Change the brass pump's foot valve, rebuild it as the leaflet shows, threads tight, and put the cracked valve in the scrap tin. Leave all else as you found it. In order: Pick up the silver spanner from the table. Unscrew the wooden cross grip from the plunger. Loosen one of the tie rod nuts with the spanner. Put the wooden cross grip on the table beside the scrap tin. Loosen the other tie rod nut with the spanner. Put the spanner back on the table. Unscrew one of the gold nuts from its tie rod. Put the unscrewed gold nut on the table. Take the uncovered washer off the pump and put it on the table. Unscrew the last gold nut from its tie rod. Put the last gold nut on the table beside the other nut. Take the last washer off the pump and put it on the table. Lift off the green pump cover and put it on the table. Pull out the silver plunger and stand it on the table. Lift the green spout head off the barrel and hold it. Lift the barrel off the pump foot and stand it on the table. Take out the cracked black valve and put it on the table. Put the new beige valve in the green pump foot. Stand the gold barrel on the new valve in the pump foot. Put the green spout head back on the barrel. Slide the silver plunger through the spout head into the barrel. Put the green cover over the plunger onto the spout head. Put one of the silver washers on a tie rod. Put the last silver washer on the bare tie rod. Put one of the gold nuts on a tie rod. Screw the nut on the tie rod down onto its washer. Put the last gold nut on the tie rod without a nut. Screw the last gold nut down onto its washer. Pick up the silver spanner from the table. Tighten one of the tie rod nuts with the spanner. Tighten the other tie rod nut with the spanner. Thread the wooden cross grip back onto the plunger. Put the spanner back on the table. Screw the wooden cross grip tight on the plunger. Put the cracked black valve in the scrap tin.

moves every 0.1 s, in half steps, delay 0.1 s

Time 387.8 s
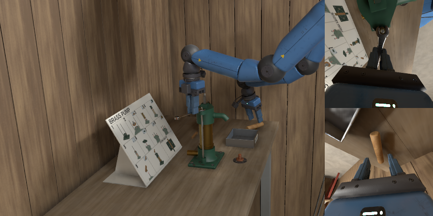C516 R610667744529594519444500583051e651586685 L523620637500600499570499429013e589571595

L484498524503516503500
L482498526503518503500
L483498528503520503500
L483498528506522504500
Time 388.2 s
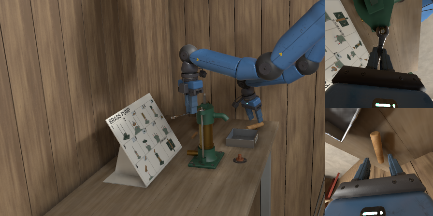C516 R610667744528594519444500583051e651586685 L522620638501600498561498421013e587569596

L484498530506522504500
L487498531506522504500
L487498531505522502500
L487498533505524502500
